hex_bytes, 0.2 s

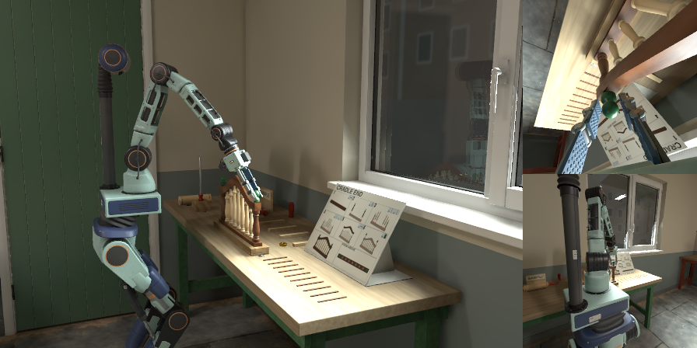R -25 359 1850, 47 86 -19, 37 1 93, 38. Base. Camera 592, 0 15 99, 100 0 0

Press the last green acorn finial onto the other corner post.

801802799800800800B9D800800800
